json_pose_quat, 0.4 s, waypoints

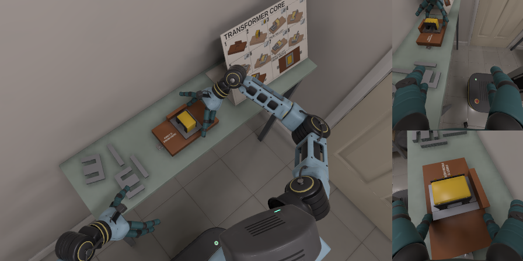R 526 -247 50, 15 62 -77, 97 -24 0, 112, tips 19 -92 115, 19 92 115, -19 58 132, -19 -58 132. L 353 111 139, 7 -76 -64, -100 -9 0, 112, tips 19 66 131, 19 -66 131, -19 -66 131, -19 66 131. Base. Camera 141 153 1075, 29 -32 -90, -64 -77 7
{"right": {"position": [0.526, -0.247, 0.050], "rotation": [0.211, -0.739, -0.580, -0.269], "gripper": 0.112, "thumb": [0.019, -0.092, 0.115], "index": [0.019, 0.092, 0.115], "middle": [-0.019, 0.058, 0.132], "ring": [-0.019, -0.058, 0.132]}, "left": {"position": [0.353, 0.111, 0.139], "rotation": [0.286, 0.669, -0.611, 0.312], "gripper": 0.112, "thumb": [0.019, 0.066, 0.131], "index": [0.019, -0.066, 0.131], "middle": [-0.019, -0.066, 0.131], "ring": [-0.019, 0.066, 0.131]}, "base": [0.000, 0.000, 0.000]}

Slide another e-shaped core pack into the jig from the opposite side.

{"right": {"position": [0.521, -0.245, 0.068], "gripper": 0.111, "thumb": [0.019, -0.066, 0.131], "index": [0.019, 0.066, 0.131], "middle": [-0.019, 0.066, 0.131], "ring": [-0.019, -0.066, 0.131]}, "left": {"position": [0.352, 0.111, 0.139], "ring": [-0.019, 0.067, 0.131]}}
